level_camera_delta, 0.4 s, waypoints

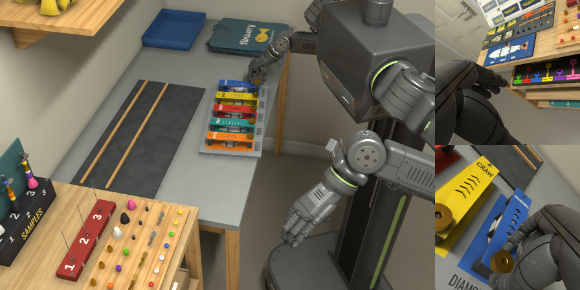R 131 1079 1560, 2 100 -1, -98 2 19, 16, tips 11 19 104, 13 57 105, 6 38 52, -9 35 47, -18 35 43. L 160 769 604, 0 100 0, 90 0 43, 81, tips 13 10 103, 18 -89 104, 3 -90 105, -11 -90 102, -24 -88 86. Base. Camera 1963, -1 67 74, 100 2 0

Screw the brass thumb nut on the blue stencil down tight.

R499498500499385502498t502503500i500501500m499498510r500498509l501498507 L499500500500500500500 B500500500
